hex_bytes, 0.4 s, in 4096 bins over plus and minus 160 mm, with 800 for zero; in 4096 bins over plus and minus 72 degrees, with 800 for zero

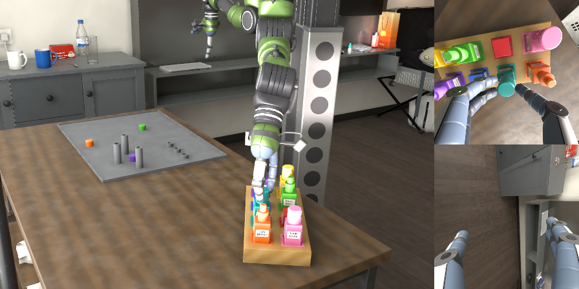R -66 349 2175, -33 77 54, -40 -63 66, 126, tips 0 -75 146, 12 74 147, -12 74 147. L 107 460 922, 1 100 2, -32 2 -95, 29, tips 0 23 145, 12 -23 146, -12 -22 146. Base. Camera 574, 1 36 93, 100 -2 0

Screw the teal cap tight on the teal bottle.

8008008008008008000008008008008008008008008008007F47FD80C808819C15EBD8007797D980086D7E680086F7E7800800800
